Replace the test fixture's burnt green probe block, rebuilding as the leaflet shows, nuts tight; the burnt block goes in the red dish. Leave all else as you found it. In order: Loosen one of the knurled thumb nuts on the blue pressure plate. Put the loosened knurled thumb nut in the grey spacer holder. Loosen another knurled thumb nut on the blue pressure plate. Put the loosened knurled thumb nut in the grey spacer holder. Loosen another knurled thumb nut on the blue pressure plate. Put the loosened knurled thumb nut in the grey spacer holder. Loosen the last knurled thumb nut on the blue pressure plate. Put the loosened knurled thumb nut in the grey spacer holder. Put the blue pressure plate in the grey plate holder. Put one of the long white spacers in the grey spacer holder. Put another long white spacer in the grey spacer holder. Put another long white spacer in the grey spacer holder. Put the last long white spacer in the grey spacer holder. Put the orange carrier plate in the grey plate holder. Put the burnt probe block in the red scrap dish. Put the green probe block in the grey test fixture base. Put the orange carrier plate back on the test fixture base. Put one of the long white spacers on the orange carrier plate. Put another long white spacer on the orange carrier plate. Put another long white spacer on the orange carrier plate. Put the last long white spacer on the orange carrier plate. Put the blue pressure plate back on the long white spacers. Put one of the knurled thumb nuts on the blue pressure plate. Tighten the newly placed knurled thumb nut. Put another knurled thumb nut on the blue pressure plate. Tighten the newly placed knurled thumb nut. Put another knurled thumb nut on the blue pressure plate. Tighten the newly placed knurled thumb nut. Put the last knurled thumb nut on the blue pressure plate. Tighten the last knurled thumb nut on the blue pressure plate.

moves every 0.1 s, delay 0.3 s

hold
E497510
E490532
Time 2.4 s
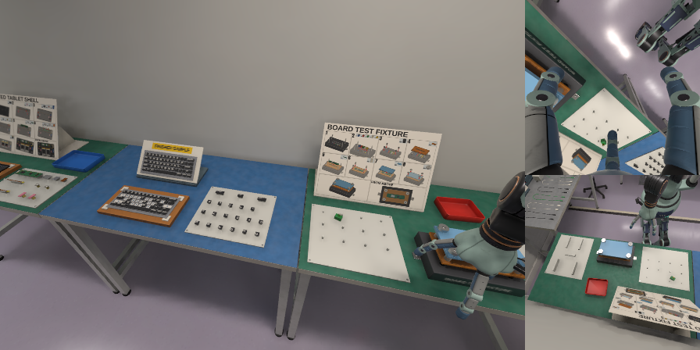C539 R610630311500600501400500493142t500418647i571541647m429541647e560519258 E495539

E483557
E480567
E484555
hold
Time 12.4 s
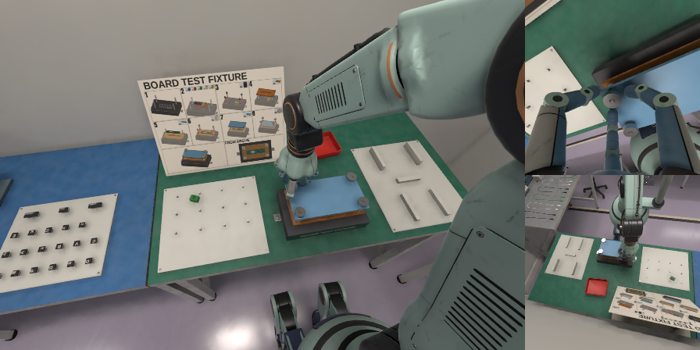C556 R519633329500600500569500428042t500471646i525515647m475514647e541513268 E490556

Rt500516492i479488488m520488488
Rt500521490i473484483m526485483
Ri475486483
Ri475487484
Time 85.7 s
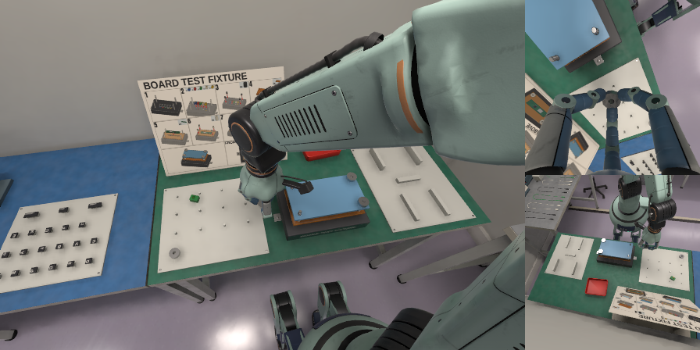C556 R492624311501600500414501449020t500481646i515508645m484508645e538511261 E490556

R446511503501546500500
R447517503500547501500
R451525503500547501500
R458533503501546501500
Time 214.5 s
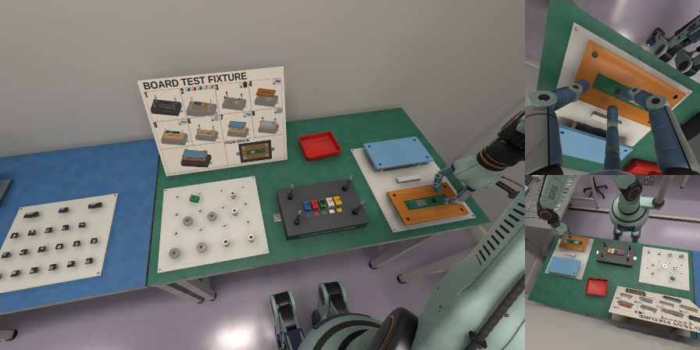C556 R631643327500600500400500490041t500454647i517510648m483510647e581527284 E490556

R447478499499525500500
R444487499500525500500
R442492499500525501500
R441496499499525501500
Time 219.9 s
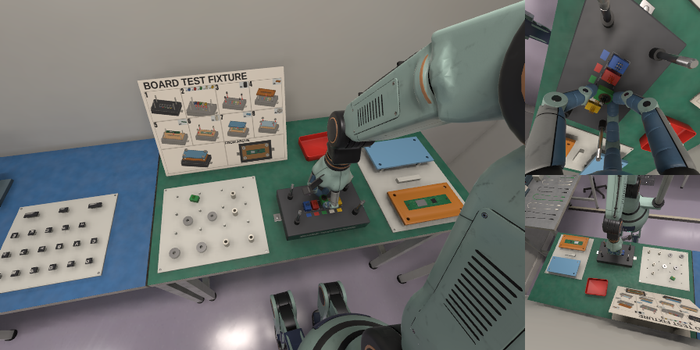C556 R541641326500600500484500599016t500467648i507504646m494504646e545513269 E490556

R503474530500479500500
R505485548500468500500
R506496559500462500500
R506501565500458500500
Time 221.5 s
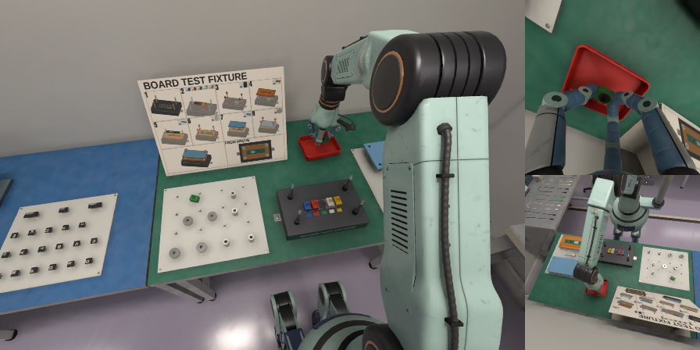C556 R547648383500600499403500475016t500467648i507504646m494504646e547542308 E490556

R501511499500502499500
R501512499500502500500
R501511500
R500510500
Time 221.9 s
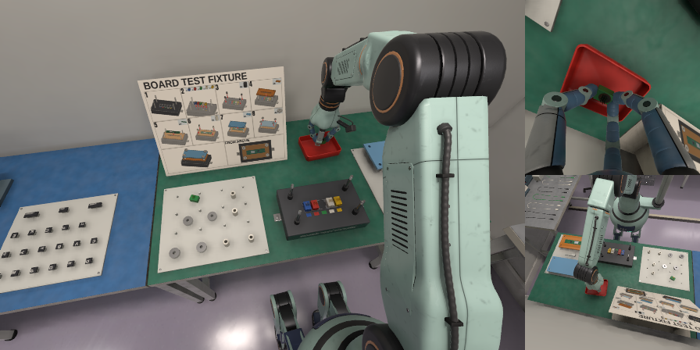C556 R548650383500600500403500476016t500467648i507504646m494504646e547543309 E490556

R500510500
R500509500
R500508500
hold
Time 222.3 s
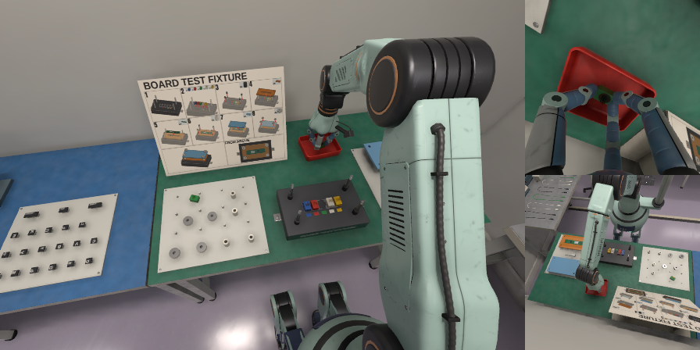C556 R548654383500600500403500477016t500467648i507504646m494504646e547545310 E490556

hold
R500501500
hold
Rt500492500i502501500m498501500
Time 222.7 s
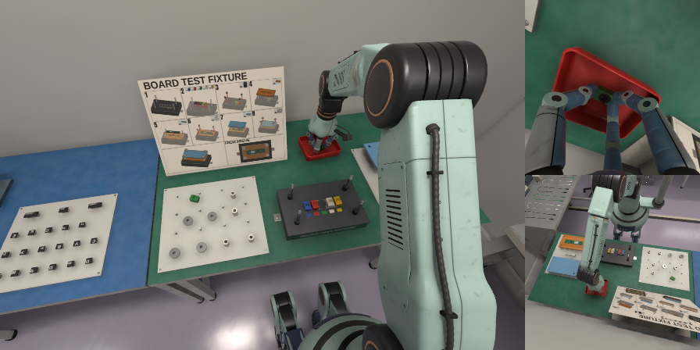C556 R548657383500600500403500477016t500467648i507504646m494504646e547546311 E490556

Rt500491500i504502500m496502500
Rt500490500
Rt500490499i502501500m498501500
Ri500500501m500500501
Rt500498500i499499501m501499501
Rt500501500
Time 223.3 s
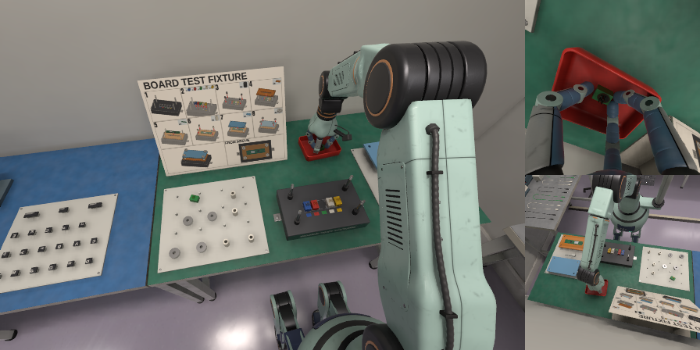C556 R548657383500600500403500477026t500459648i509506646m491506646e547546311 E490556

Rt500502500i499499500
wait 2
R499500500
R498498499
R499493499
R500488500
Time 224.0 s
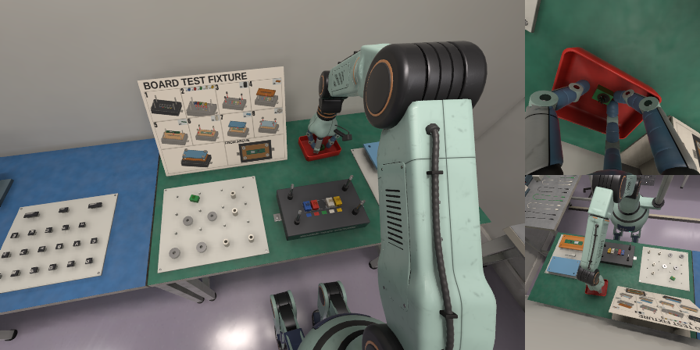C556 R548657383500600500403500477028t500455647i509505647m491505647e547546311 E490556

R500482501
R497479499
R484481489500502500500
R470485478500504500500
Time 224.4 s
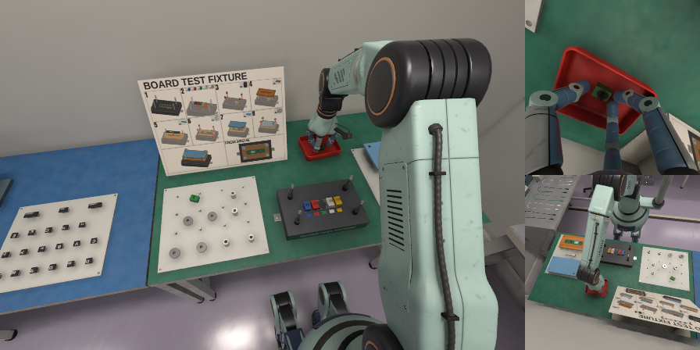C556 R547653383500600500403500477028t500455647i509505647m491505647e547544309 E490556

R458490470500505500500
R452495466499506500500
R449498466499506500500
R449499467500506500500
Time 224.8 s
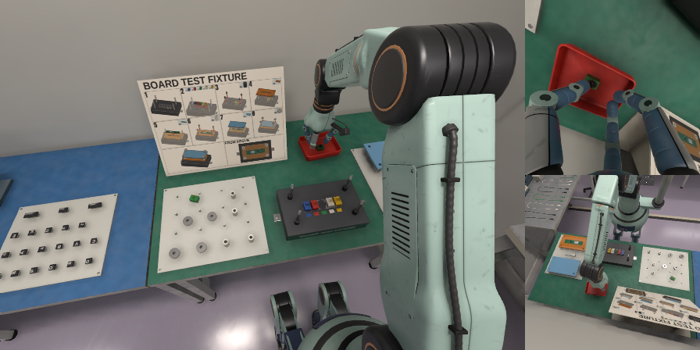C556 R540646378500600500402500480028t500455647i509505647m491505647e544538304 E490556

R448500468500506500500
R447500469499507501500
R447500471499507501500
R448500474500506500500
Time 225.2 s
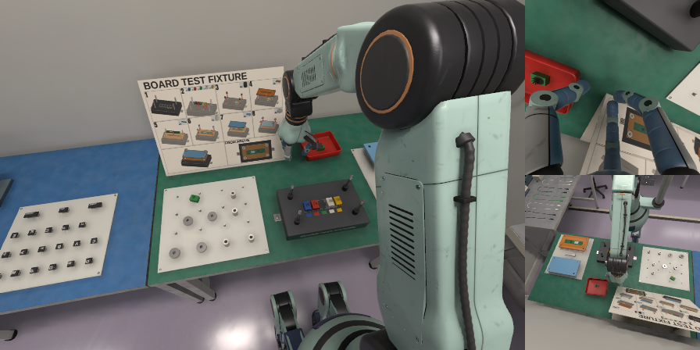C556 R519645364501600501401501489028t500455647i509505647m491505647e536531296 E490556

R446500475500506500500
R447500477499506501500
R446501479499507501500
R447501481500507501500
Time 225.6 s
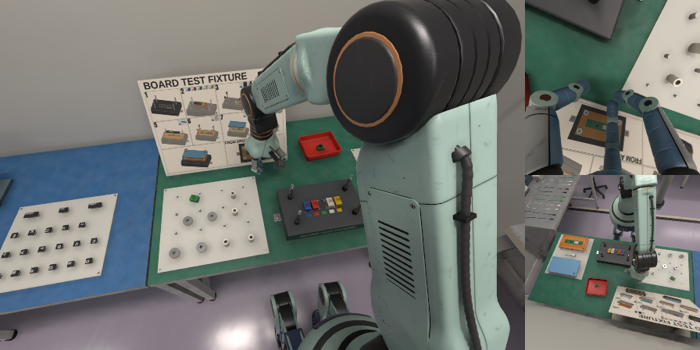C556 R492645350501600501400501500028t500455647i509505647m491505647e524529290 E490556

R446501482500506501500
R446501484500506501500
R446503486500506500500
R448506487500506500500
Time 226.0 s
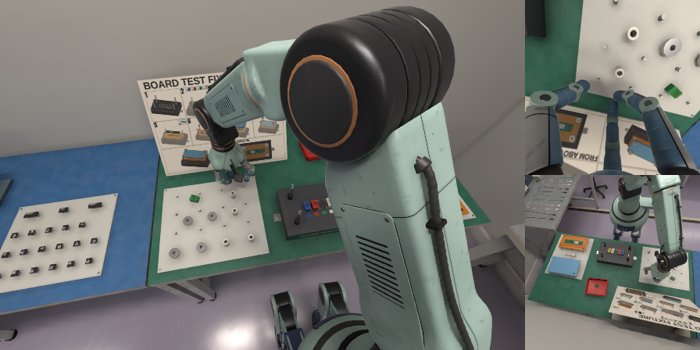C556 R468645341500600500401500511028t500455647i509505647m491505647e514532288 E490556

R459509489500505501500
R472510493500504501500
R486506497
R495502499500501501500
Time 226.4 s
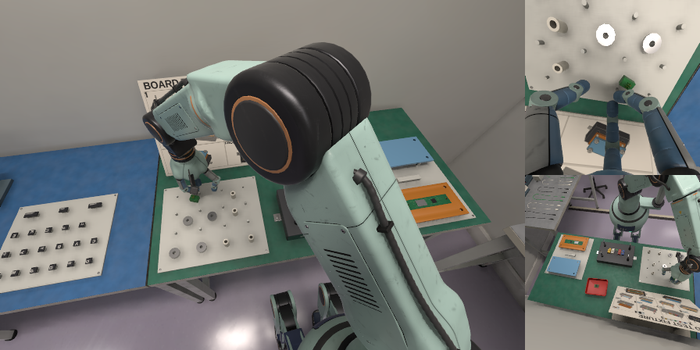C556 R446647335501600500402501520028t500455647i509505647m491505647e502540288 E490556

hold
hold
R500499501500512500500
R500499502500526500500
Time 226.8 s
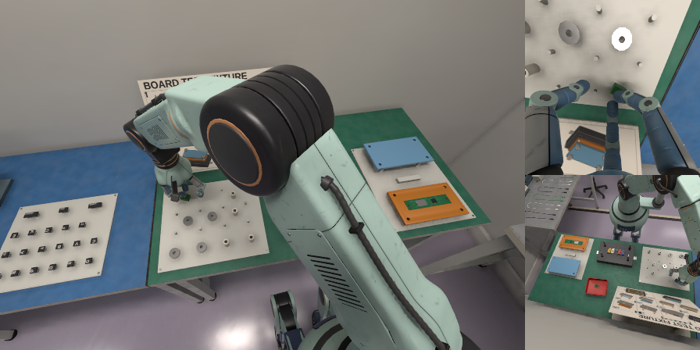C556 R440649333500600500403500523028t500455647i509505647m491505647e499542288 E490556

R499499503500538500500
R498499504500546500500
R498500504500550500500
R498500504500550500500
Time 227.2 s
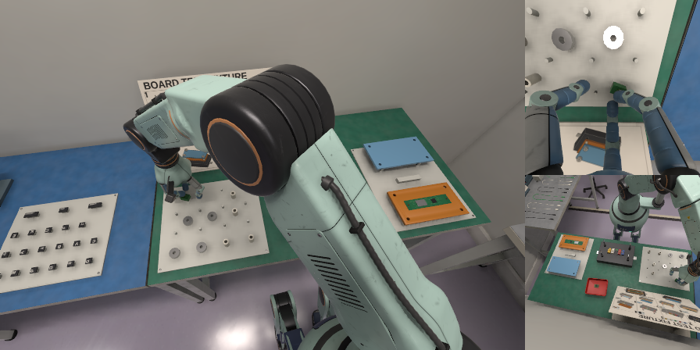C556 R440649334500600500412500547028t500455647i509505647m491505647e499542288 E490556

R498500504500549500500
R498500504501548500500
R499501503501542499500
R499501502500532500500
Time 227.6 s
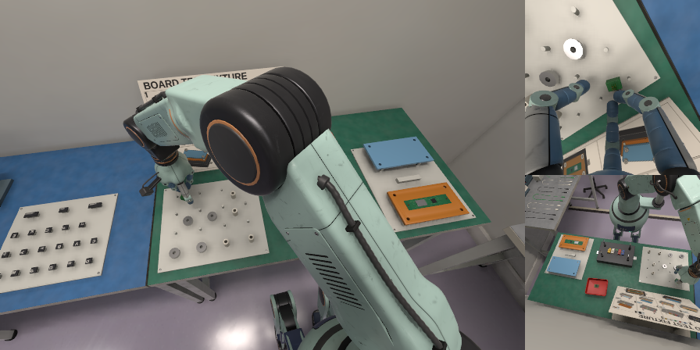C556 R439648336500600500467500594028t500455647i509505647m491505647e498544289 E490556

R499501501500518500500
hold
hold
R500499500
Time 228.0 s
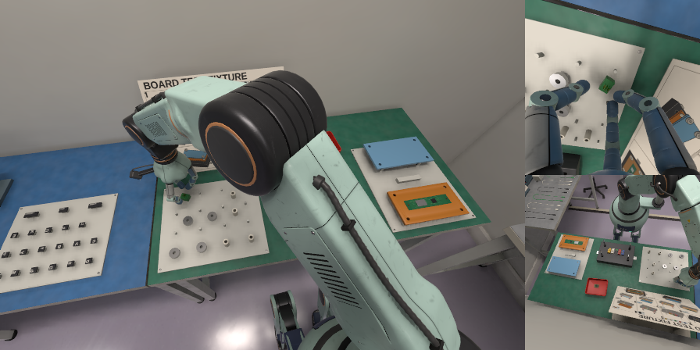C556 R438649337500600500522500597028t500455647i509505647m491505647e498545289 E490556

hold
hold
R500505500500499500500
R500510500
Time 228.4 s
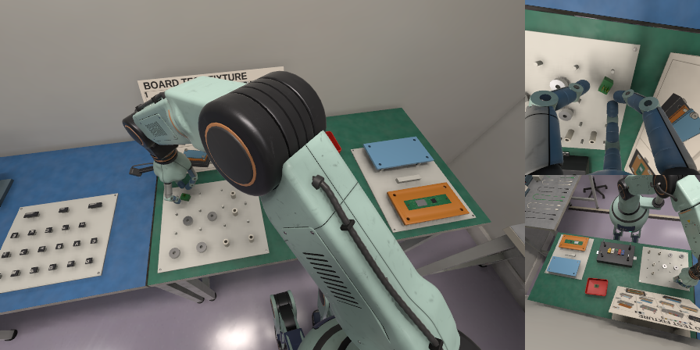C556 R438649337500600500524500597028t500455647i509505647m491505647e498545289 E490556

R500513500
R500514500
R500513500
R500509500
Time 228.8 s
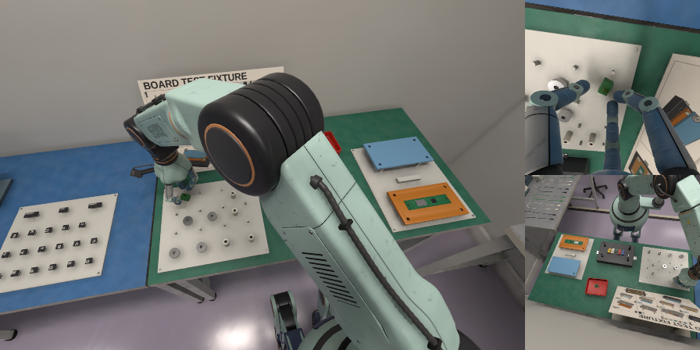C556 R438651337500600500523500597028t500455647i509505647m491505647e497546290 E490556

R500505500
hold
hold
hold
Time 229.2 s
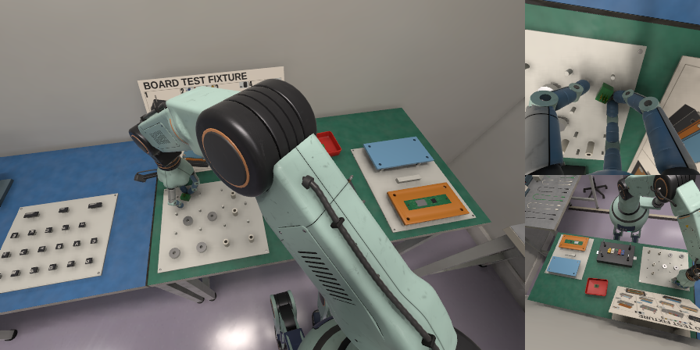C556 R438656337500600500524500597028t500455647i509505647m491505647e496548291 E490556

Rt500505501i498499500m502499500
Rt500503502
Rt500504502
Rt500505501
Rt500507500
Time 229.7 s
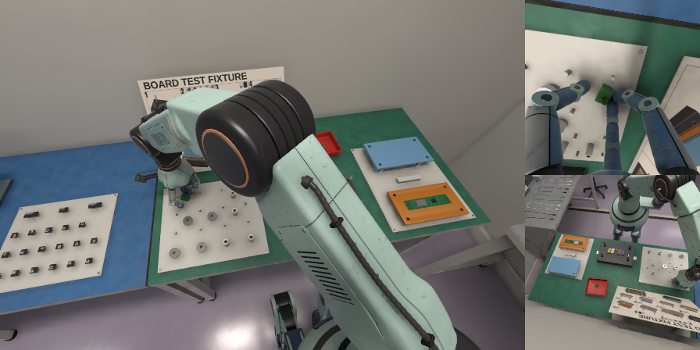C556 R438656337500600500524500597024t500458648i508504647m492504647e496548291 E490556

Rt500508500
Rt500508500
Rt500507499
Rt500508499
